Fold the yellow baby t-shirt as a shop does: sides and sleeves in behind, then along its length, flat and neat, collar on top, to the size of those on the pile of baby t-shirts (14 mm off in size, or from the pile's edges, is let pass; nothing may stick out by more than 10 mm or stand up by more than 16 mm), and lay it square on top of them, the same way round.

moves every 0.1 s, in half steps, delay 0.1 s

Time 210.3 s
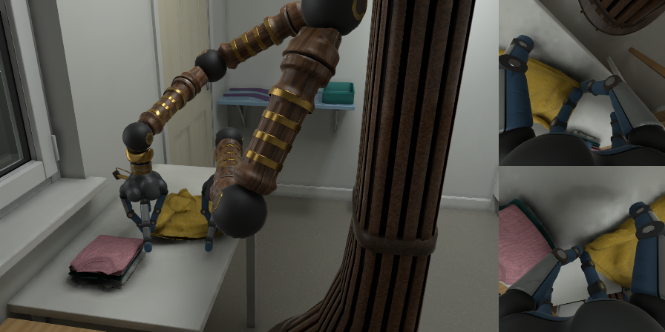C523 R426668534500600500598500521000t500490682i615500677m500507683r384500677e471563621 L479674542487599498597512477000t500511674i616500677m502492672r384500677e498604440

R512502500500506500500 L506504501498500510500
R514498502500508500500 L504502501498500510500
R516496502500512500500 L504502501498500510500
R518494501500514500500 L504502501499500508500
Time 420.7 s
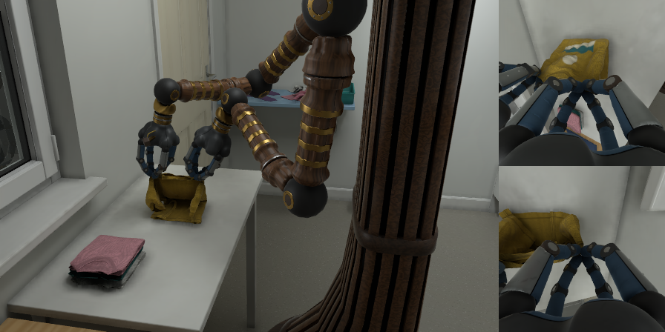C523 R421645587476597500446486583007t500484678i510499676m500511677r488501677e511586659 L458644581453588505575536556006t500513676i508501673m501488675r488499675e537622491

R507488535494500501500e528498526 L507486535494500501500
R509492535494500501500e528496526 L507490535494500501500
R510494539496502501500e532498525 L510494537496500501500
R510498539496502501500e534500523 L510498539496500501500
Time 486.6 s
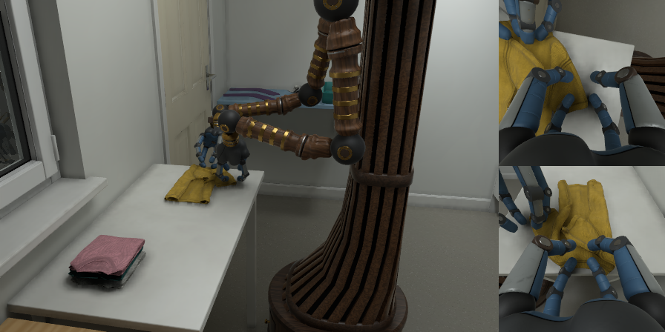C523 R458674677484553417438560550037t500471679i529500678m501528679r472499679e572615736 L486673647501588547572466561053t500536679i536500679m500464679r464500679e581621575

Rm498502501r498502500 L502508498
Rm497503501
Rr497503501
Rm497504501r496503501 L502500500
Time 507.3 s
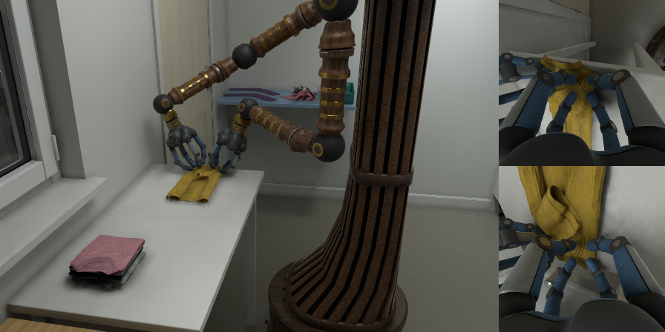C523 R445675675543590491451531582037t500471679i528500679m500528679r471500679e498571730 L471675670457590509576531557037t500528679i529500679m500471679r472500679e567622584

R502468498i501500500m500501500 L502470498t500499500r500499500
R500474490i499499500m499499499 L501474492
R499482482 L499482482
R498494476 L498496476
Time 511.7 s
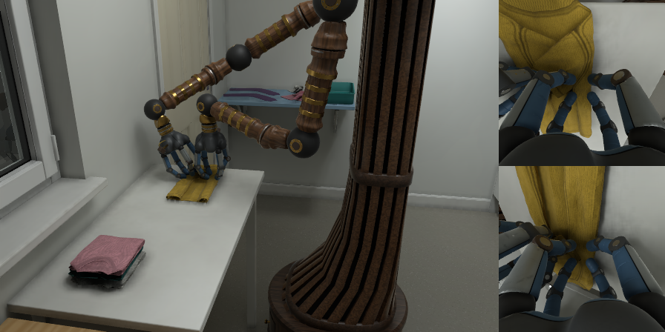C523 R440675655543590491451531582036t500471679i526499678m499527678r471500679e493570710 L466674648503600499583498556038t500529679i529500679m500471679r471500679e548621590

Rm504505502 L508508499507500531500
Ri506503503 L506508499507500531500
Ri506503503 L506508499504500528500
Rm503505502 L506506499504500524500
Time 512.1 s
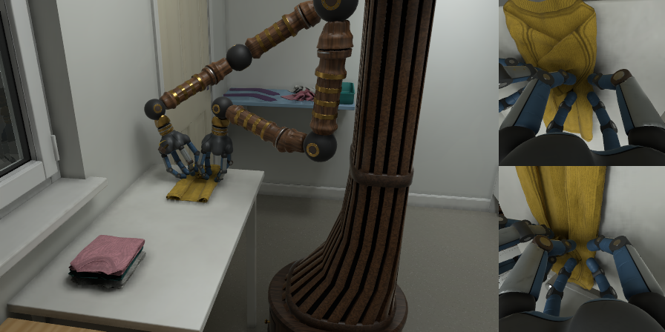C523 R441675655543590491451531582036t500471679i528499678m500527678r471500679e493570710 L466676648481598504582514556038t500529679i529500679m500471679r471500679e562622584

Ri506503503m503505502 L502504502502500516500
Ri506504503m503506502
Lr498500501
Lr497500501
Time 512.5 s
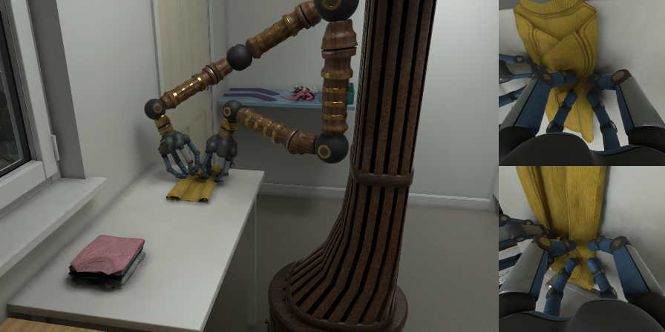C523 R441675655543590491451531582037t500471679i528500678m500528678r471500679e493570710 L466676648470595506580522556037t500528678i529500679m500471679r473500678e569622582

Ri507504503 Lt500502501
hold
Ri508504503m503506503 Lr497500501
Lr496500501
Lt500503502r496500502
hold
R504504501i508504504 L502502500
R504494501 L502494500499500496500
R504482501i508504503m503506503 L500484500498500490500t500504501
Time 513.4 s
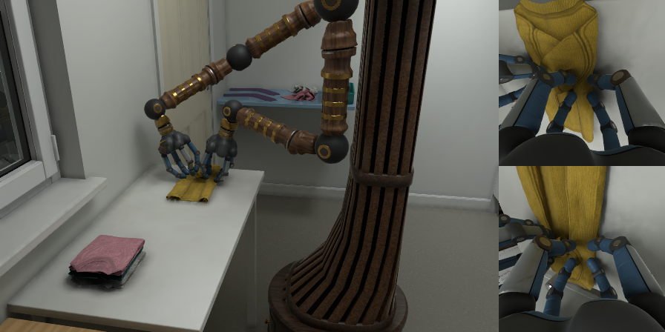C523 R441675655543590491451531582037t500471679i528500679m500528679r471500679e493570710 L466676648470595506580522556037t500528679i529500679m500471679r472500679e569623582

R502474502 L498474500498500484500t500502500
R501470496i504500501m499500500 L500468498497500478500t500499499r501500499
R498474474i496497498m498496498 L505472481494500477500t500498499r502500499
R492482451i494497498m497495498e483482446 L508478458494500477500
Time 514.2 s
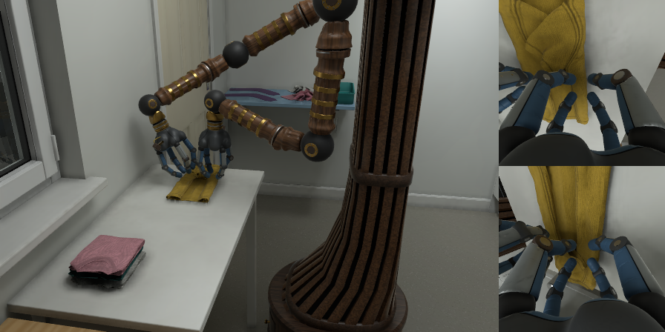C523 R438668644543590492451531582038t500471679i530501680m500529679r471500679e490565702 L468668636497600501583502555038t500529679i529500679m500471679r471500679e558622585

R499516492 L504514477496500486500
R502522498 L503520493496500490500
R504524501 L502524502
R504520501 L500526502
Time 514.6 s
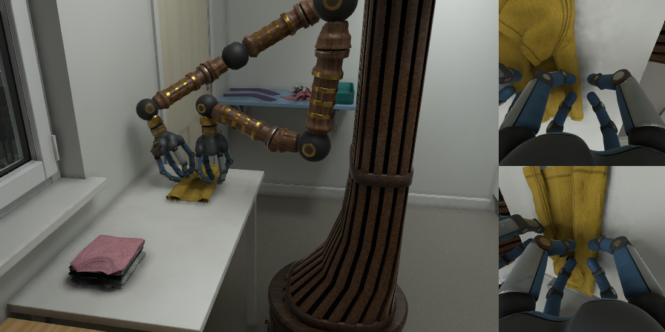C523 R437672640543590491451531582037t500471679i529500679m500528679r471500679e490566694 L469671630508600499583494555038t500529679i529500679m500471679r471500679e556622585

R504516501 L496518503
R504512501 L490508502
L485502504
Rm502503501 L481500505
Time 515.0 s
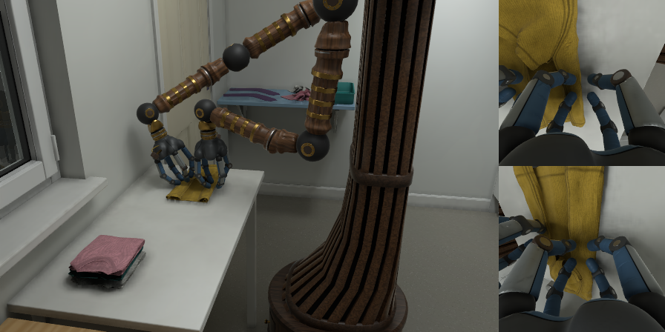C523 R437675640543590491451531582036t500471679i527499678m498527678r471500679e491566690 L468675630508600498583494555038t500529679i529500679m500471679r471500679e554622586

L479498505
Ri503501501m503504502 L481498505
L485498504501500506500
Ri504502502m504505503 L490500504502500512500
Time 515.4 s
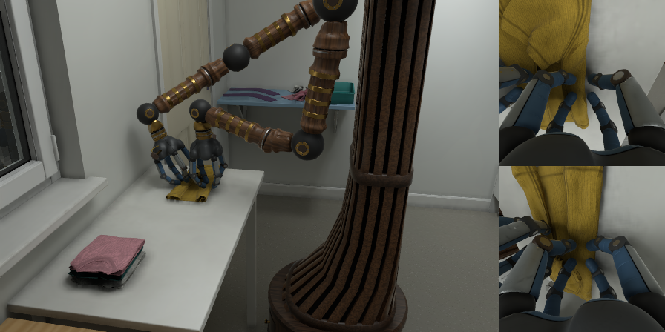C523 R437675640543590491451531582035t500471679i527499678m498526677r471500679e491566690 L463675631508600498583494555038t500529679i529500679m500471679r471500679e550621587

Rm504506503 L498502502504500515500
Ri505503502 L502504500505500517500
Rm504507503 L506506499503500518500
Ri505503502m505507503 L504506501503500518500
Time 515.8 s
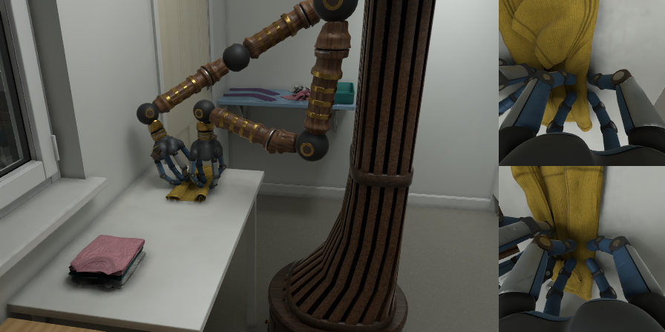C523 R437675640543590491451531582035t500471679i527499678m499526678r471500679e491566690 L462676631498600501583501555038t500529679i529500679m500471679r471500679e555622585

Rm505507503 L504504501502500516500
Rm505508504 L504504499502500514500
Ri505503503
Ri506503503
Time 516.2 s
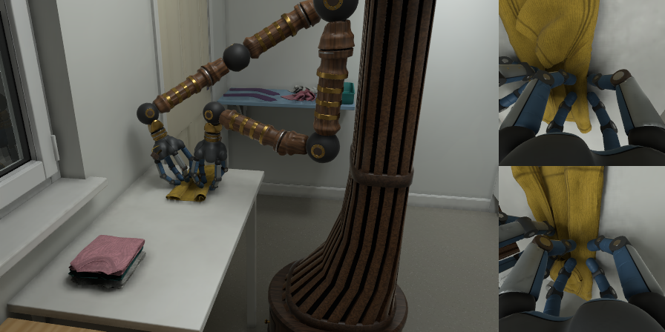C523 R437675640543590491451531582036t500471679i528500678m499527678r471500679e491566690 L462677632487599503583510556037t500528679i528500679m500472679r471500679e563622583

Rm505509503 L500504500
Lt500501500
hold
Rm505509504 L500504500500500502500t500502501r500501500
Rm505509504
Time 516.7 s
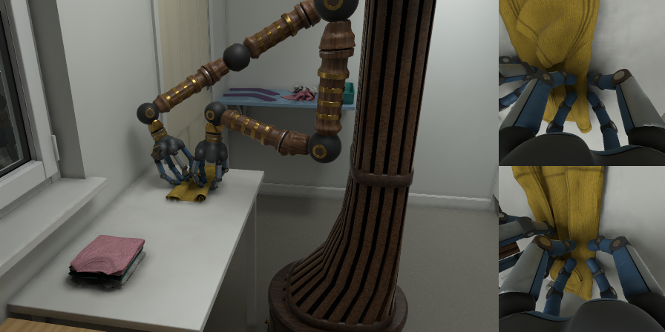C523 R437675640543590491451531582037t500471679i528500679m500528678r471500679e491566689 L462677631486599503583510556037t500528678i528500679m500472679r471500679e564623583

hold
R506504501i507503502m505510504 L500502500
R506494501 L500496500500500498500
R505482503 L500486500499500494500
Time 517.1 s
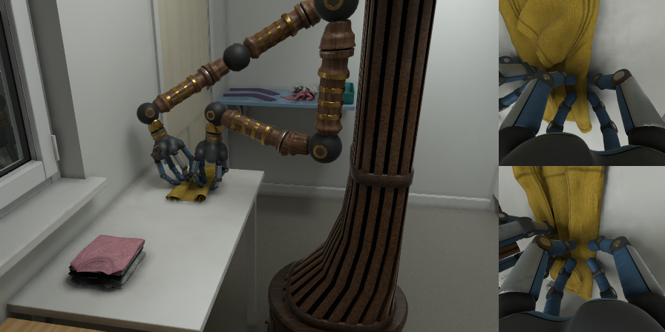C523 R437675640543590492451531582037t500471679i529501679m500529679r471500679e491566690 L462677631486599503583510555038t500529679i528500679m500472679r471500679e564623583

R505474503i504501502 L500476500497500494500
R504470501i499498500m501504501 L502472502t500499500r500499500
R503474493i496498498m497496498 L504474501501500504500
R501480484i495498498m496493497 L502474502502500510500
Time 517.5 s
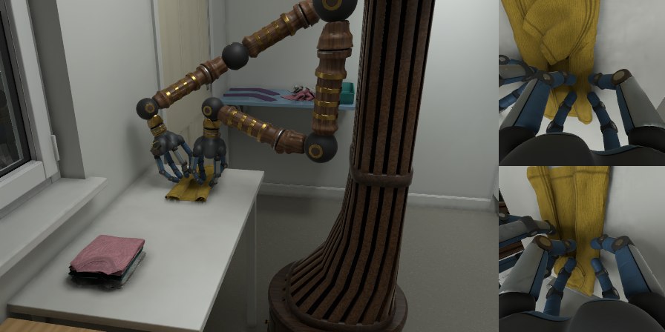C523 R437670640543590492451531582046t500471679i533502681m504537682r471500679e490566696 L462672632488599502583508555038t500529679i528500679m500472679r471500679e561623584

R501488478m497493498 L502478500502500516500
R499494478m498496499 L502484500505500521500
R500498488m499498499 L500490500506500523500
R503498495 L500494500503500522500
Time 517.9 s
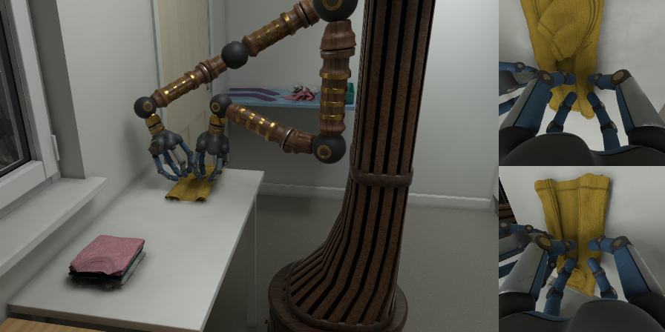C523 R436668635543590492451531582038t500471679i529500679m500529679r471500679e489564691 L461668631476597505581517556038t500529679i528500679m500472679r471500679e568623582

L500498502503500518500
L500502502502500512500
hold
hold
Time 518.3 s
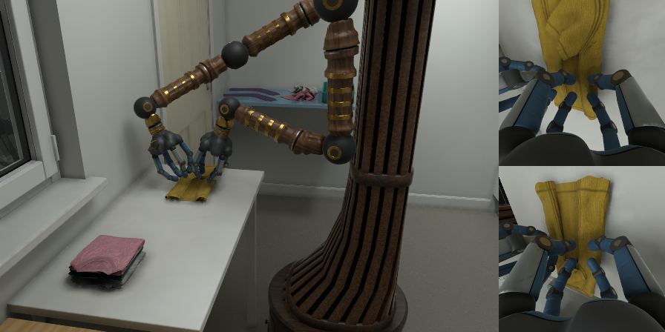C523 R436668635543590491451531582038t500471679i529500679m500529679r471500679e489564690 L460668632465594507579525556038t500529679i528500679m500472679r471500679e575622579

hold
hold
hold
R505498505
hold
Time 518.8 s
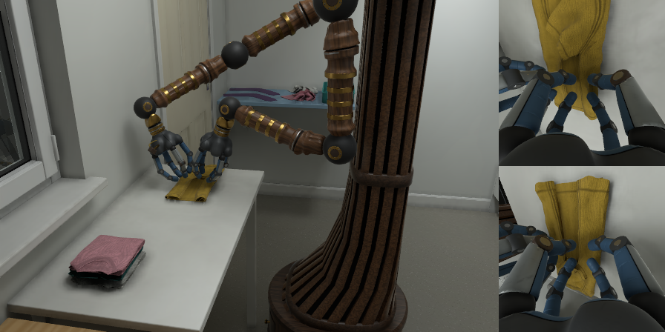C523 R436668635543590491451531582038t500471679i529500679m500529679r471500679e489564690 L460668632465594507579525556038t500529679i528500679m500472679r471500679e576622579

L502498502
hold
hold
R501502504501500506500 L508506499501500504500
R499508504502500512500 L512514498
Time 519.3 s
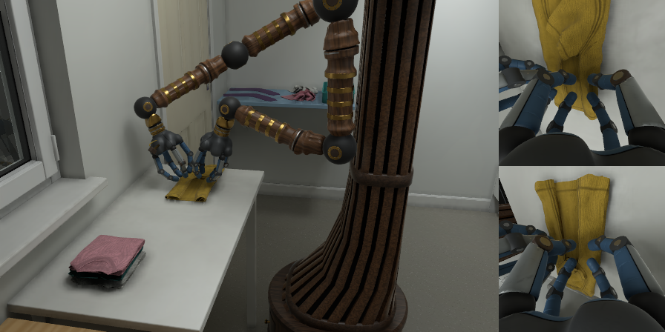C523 R436668636543590491451531582038t500471679i529500679m500529679r471500679e489564691 L460667632465594507579525556038t500529679i528500679m500472679r471500679e576622579

R502514502 L510520500501500504500
R504520501 L504524501
R504524501 L502524502
R502522502 L500522500
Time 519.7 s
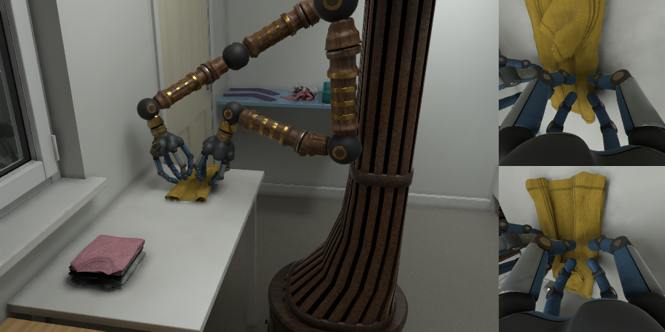C523 R436672636539592492450528582038t500471679i529500679m500529679r471500679e490566693 L462672632463593507578527556038t500529679i528500679m500472679r471500679e579622578

R502516500 L502518500
R502510502 L502512502
R504506501 Lt500501500
Lr499501501
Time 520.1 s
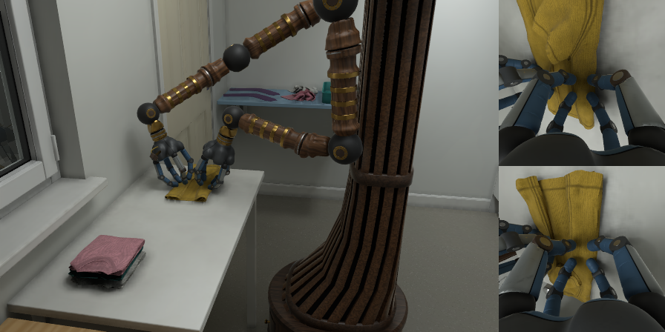C523 R436675636538592492450528582037t500471679i528500678m499528678r471500679e491567689 L462675632463593508578527556036t500527678i528500679m500472679r472499678e579622578

Rm502502502 Lt500503501
R504502501i503501502m502503502 L502502500r498502501
R506492501m503503502e495492505 L502492500t500504501
R506480501m503504502 L502482500r497502501
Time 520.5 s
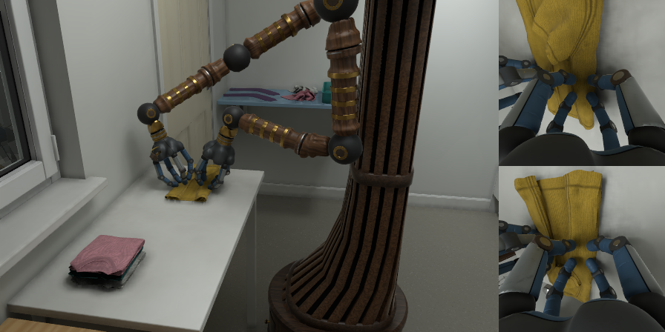C523 R435675636538592492450528582036t500471679i527499678m499527678r471500679e491567689 L462675631463593508578527556036t500528678i528500679m500472679r473499678e579622578

R504472501500500500500 L500472500t500502501r498502501
R504468499m500501500 L502468500t500499500r500500501
R503472493501500506500i500500499m499499500 L503474491500498502500r501499500
R502482486502500510500i499500499m499499499 L501482484501498504500
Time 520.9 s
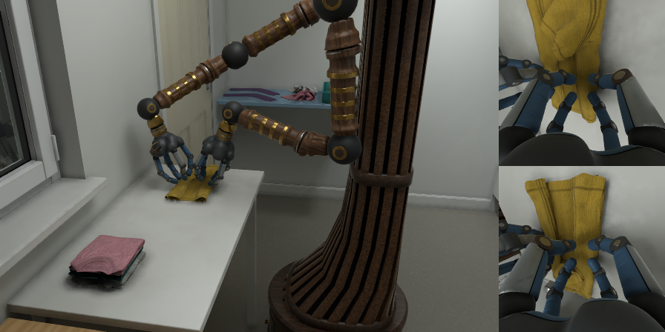C523 R436670635537592493450527582039t500471679i530500680m501530680r471500679e489565694 L461670631463593508578527556039t500530679i528500679m500472679r471501679e579622578

R503494479502500512500 L501494480501500506500t500499500
R501506478502500514500 L501504478501500508500
R502516486 L500514486
R504522497 L501524496
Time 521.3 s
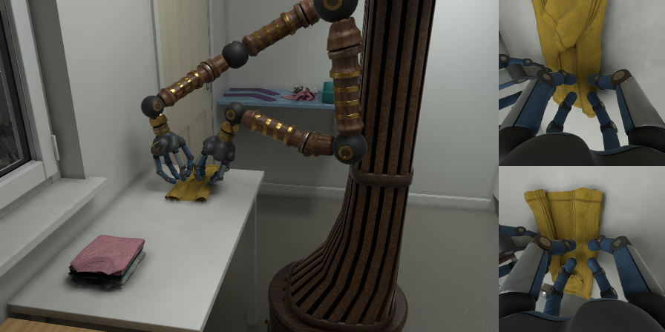C523 R435670631529596494447521582038t500471679i529500679m500529679r471500679e489565698 L461669626459591508577529557038t500529679i528500679m500472679r471500679e583621576

R502524502 L500526502
R502522502 L502522502
R502516502 L502516502
R502510502 L502510502
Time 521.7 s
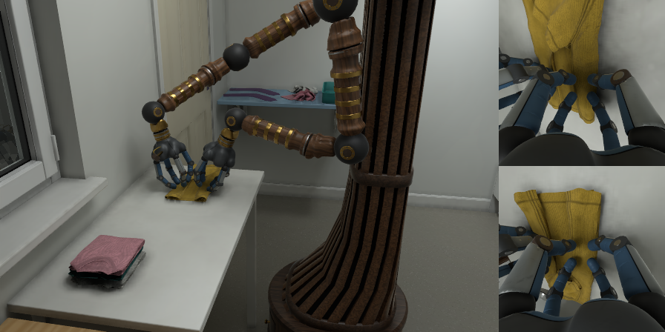C523 R435675631529595494447521582037t500471679i529500679m500529679r471500679e490567695 L461675626459591508576530557037t500528679i528500679m500472679r472500679e584621576

R504506501 L502506502
Lr498501500
Ri502501501 L502506500t500503501
Rm501502502 Lr498502501
R504504501i502501502 Lr497502502
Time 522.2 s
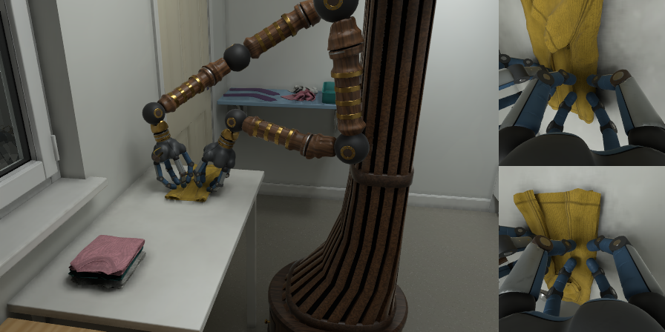C523 R435676631528596494447521582036t500471679i527499678m499527678r471500679e491567694 L461675627459591508576530557036t500527678i528500679m500472679r473499678e584621576

Ri503501502 Lt500504502
Ri503502502m502503502
Ri504502502m502504502 Lt500505502r497503502
L502504500r496503502
L502494500
Ri505502502m503505502 L502482502t500505503
L502472502500502502500
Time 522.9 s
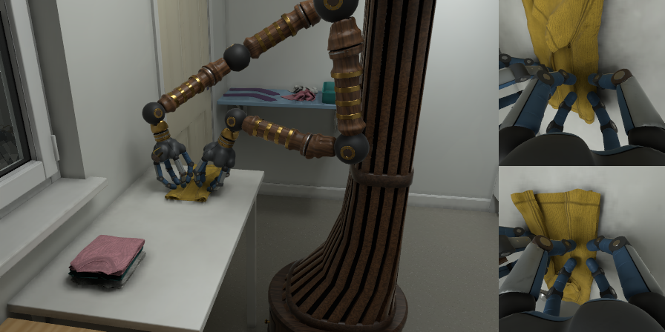C523 R435676631528596494447521582036t500471679i527499678m499527678r471500679e491567694 L461674626459591508576530557039t500530679i528500679m500472679r471501679e584621576

L501470496501500504500t500499500r500499500
Ri506503502 L498474472501500506500t500497498r502498499
Ri506503503m503506503 L492480449501500506500t500497498
R504504501 L489490433501500504500
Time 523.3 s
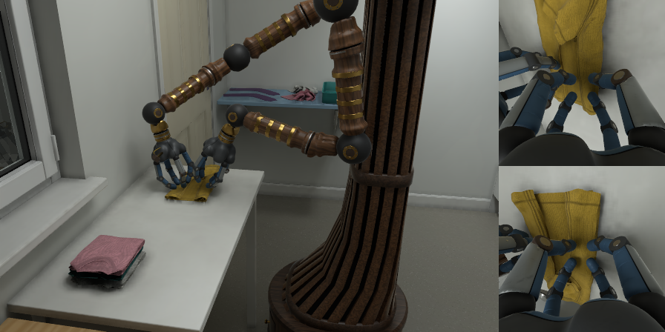C523 R435676631528596494447521582036t500471679i528500678m499527678r471500679e491567694 L460668622456589509576532557039t500530679i528500679m500472679r470500679e586621576

L489498431501500504500
Rm503506502 L492506449
Ri506502503 L495512470
R504506501500500500500 L498518488
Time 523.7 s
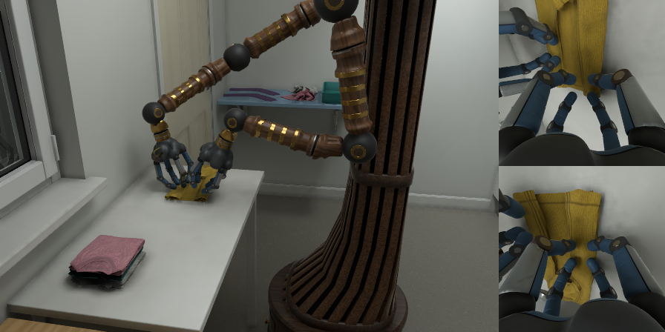C523 R435676631528596494447521582037t500471679i528500679m500528679r471500679e491567694 L458669610454588510575533557038t500529679i528500679m500472679r471500679e590620574

Ri507502502m504506502 L500522498
L498518502
L494512503
Ri508502503 L490506504
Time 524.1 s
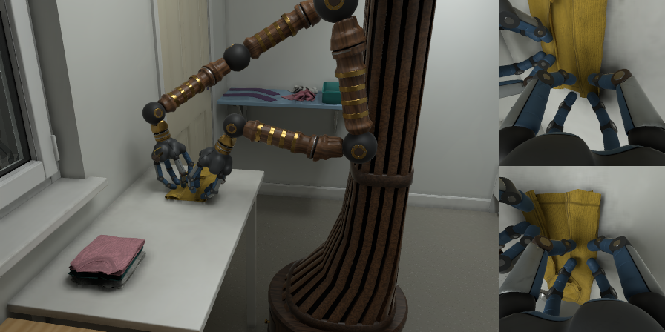C523 R435676631528596494447520582037t500471679i528500678m500528678r471500679e491567694 L457673609454588509575533557038t500529679i528500679m500472679r471500679e590620574

L488502504
L486500504
Rm503506503 L486498504
L488498504
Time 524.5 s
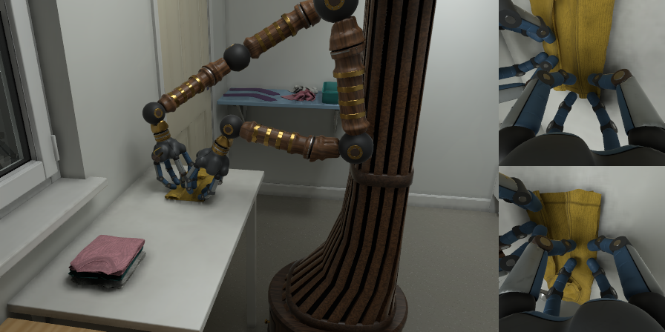C523 R435676631528596494447520582037t500471679i528500678m500528678r471500679e491567694 L454674609454588509575533557038t500529679i528500679m500472679r471500679e587620575

L490500504
L494504503
L498506500
Ri508501504 L500506500
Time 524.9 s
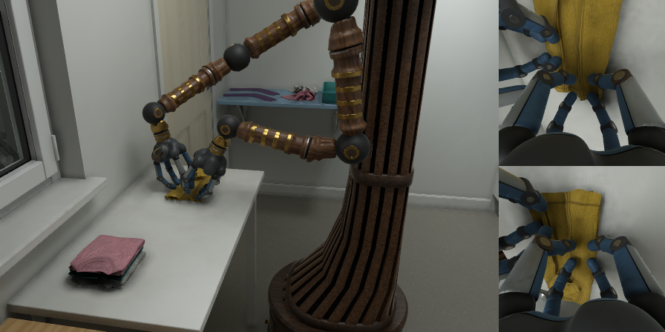C523 R435676631528596494447520582037t500471679i528500678m500528679r471500679e491567694 L452674610454588509575533557038t500529679i528500679m500472679r471500679e585621576

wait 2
L502502502t500501501
Ri509501503 L504502501
Rm503507503 L506504499
L510504498
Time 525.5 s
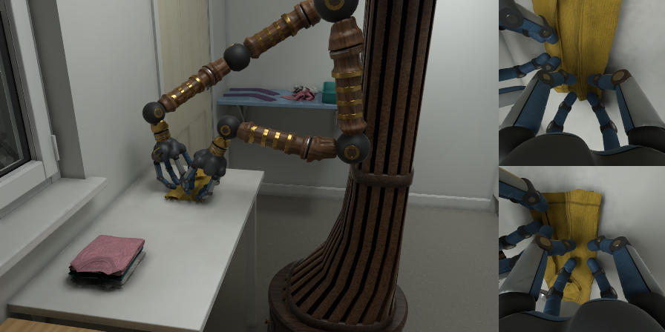C523 R435676631528596494447520582037t500471679i528500679m500529679r471500679e491567694 L452675610454588509575533557036t500527678i528500679m500472679r472499678e585621576

L512502498t500503501r498502501
L512502498t500503502
Lt500504502
R502504502 L506500501
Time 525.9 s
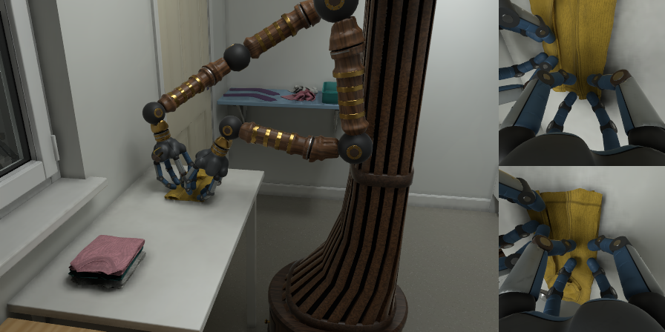C523 R435676631528596494447520582038t500471679i529500679m500529679r471500679e491567694 L454675609454588509575533557036t500527678i528500679m500472679r472500678e587620575

R503494504 L504494501r497502501
R505484503 L504484501
R504474501 L502474502t500503501
R501470496i500499500m499500500 L504470501t500501500r500499500
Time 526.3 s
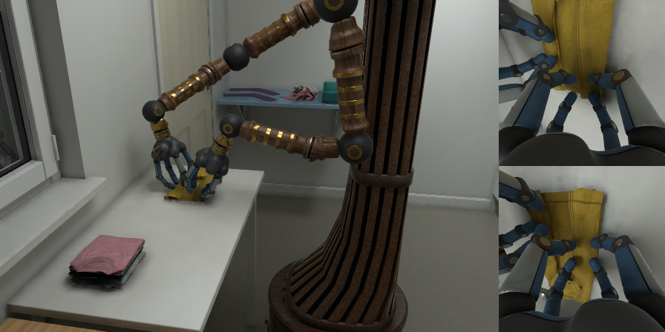C523 R435674631528596494447521582043t500471679i536501681m503534681r471500679e490567696 L454673609454588509575533557039t500530680i528500679m500472679r470501679e587620575

R499474478501500506500i494499498m498495498e490482489 L511474506t500498499r501499500
R497482458502500510500i493499498m497494498e490482473 L518482509
R494490452502500512500i494500498m498496498 L518492511500500498500
R495498454502500510500 L518498511
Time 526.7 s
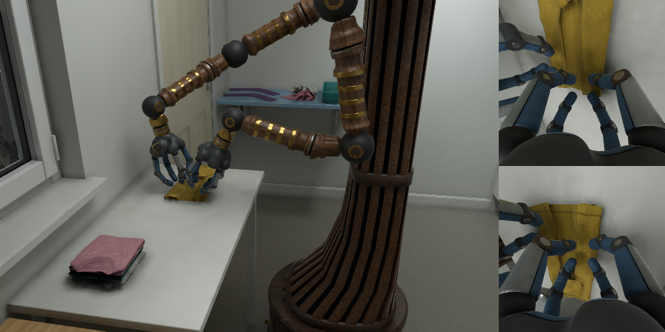C523 R434669625524597495446517583039t500471679i531500680m500530680r471500679e489564695 L457668611454588509575533557038t500529679i528500679m500472679r471501679e588620575

R496504464501500508500m500499499 L514504510500500498500
R499508478501500506500 L511508506
R501516492 L507516503
R502522500 L504522501
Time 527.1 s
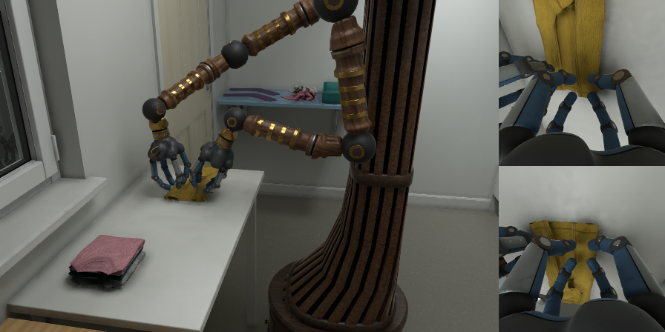C523 R432671618519598497446513583038t500471679i529500679m500529679r471500679e489563689 L459669612456589509576532557038t500529679i528500679m500472679r471501679e589620575

R503524504 L502524500
R502520502 L502522500
R502516500 L502516502
R502510502 L500510502
